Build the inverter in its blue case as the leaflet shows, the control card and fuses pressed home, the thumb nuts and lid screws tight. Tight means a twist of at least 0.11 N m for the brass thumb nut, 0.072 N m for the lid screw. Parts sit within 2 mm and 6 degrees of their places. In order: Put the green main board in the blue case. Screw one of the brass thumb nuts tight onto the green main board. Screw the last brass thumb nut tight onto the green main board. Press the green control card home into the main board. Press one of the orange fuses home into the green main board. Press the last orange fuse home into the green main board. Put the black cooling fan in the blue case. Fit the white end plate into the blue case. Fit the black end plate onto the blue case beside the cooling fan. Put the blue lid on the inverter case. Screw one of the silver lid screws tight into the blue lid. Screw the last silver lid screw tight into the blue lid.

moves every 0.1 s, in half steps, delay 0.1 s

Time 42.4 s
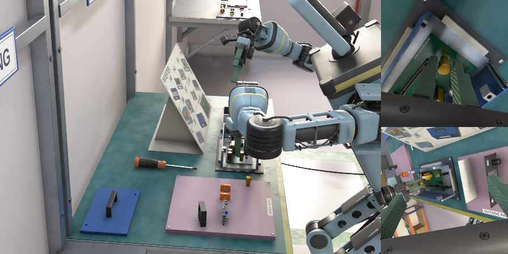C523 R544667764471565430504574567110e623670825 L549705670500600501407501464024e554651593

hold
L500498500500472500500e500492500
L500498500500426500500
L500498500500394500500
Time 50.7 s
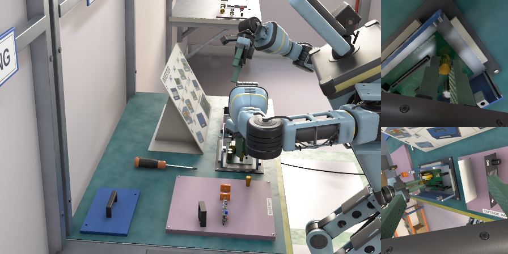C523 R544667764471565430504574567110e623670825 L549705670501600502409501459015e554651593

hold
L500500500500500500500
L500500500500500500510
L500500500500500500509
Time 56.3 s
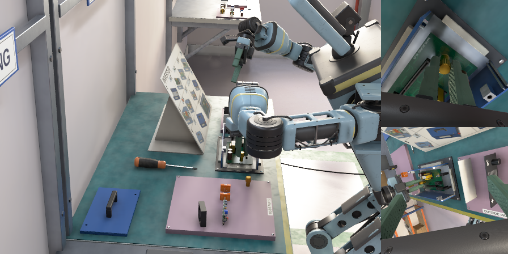C523 R544667764471565430504574567110e623670825 L549705671500600502407501464015e554651593

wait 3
L500500500
hold
hold
L500476497500494500500
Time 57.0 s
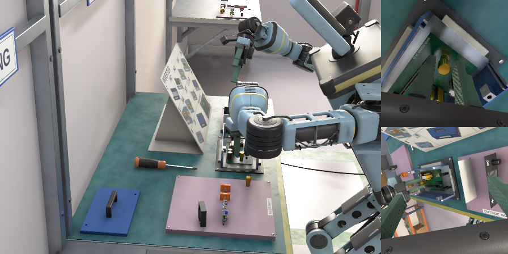C523 R544667764471565430504574567110e623670825 L549705670500600502407501464025e554651593

L501450493500484500512
L501444480500458500500
L503452468500430500500e512468473
L502468460500416500500e516474461
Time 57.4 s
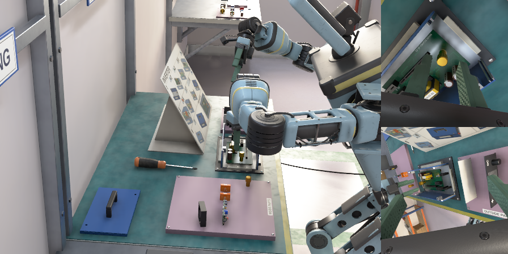C523 R544667764471565430504574567110e623670825 L549696667500600501417501444037e555645589

L503482458500412500500e518482463
L502494460500412500500
L502498460500414500500
L503500458500414500500
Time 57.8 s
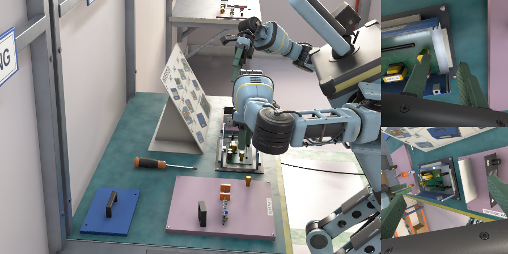C523 R544667764471565430504574567110e623670825 L549692659499600501468501405037e559643581

L503498458500412500500
L502500460500412500500e521492468
L502500460500412500500e524490465
L502500460500412500500
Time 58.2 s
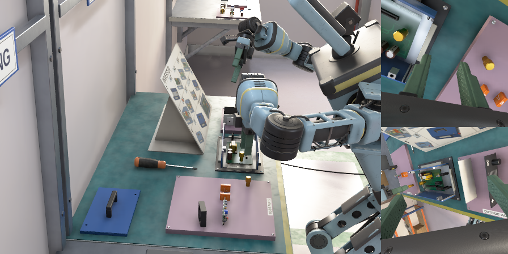C523 R544668764471565430504574567110e623670825 L550693650499600500533500406037e564642573

L502500460500412500500
L503502458500414500500
L503500458502414501500
L502500460502412501500e531492466
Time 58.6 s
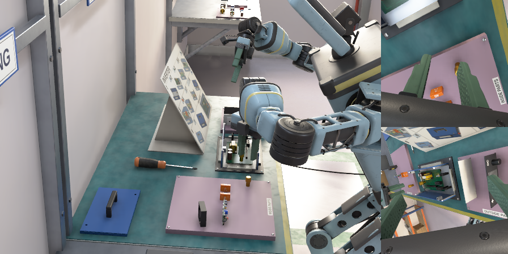C523 R544667764471565430504574567110e623670825 L550693641500600500584500445037e570642565

L503500461500412500500
L503498461500416500500
L502502463501420498500
L501508470500436500500
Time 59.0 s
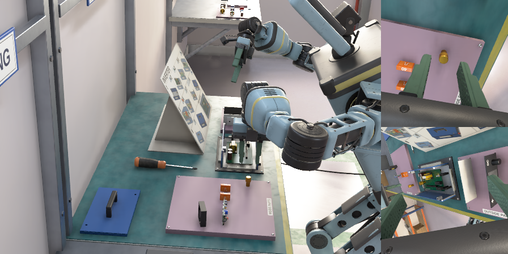C523 R544668764471565430504574567110e623670825 L551692632500600500600500506037e576642559

L501516480500456500500
L500512490500476500500
hold
hold
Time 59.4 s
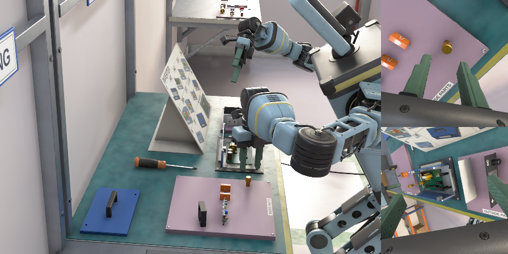C523 R544667764471565430504574567110e623670825 L551695629500600500594500535037e578643557

L500524510500502500500
L497548516e487516510
L498556512e490516510
L499546504
